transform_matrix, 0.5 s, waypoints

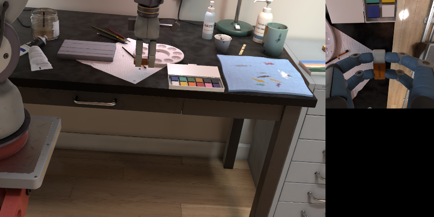R 717 -310 57, 0 0 -100, -100 -2 0, 17, tips 18 -17 129, 18 16 129, -18 16 129, -18 -17 130. Camera -349 -296 545, 86 -7 -51, -2 -100 9
matrix: 0.017 -1.000 0.001 0.717 -1.000 -0.017 0.004 -0.310 -0.004 -0.001 -1.000 0.057; gripper: 0.017; thumb: 0.018 -0.017 0.129; index: 0.018 0.016 0.129; middle: -0.018 0.016 0.129; ring: -0.018 -0.017 0.130

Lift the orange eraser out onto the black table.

matrix: 0.018 -1.000 0.001 0.728 -1.000 -0.018 0.009 -0.186 -0.009 -0.001 -1.000 0.054; gripper: 0.003; thumb: 0.018 -0.013 0.127; index: 0.018 0.009 0.126; middle: -0.018 0.008 0.125; ring: -0.018 -0.008 0.125
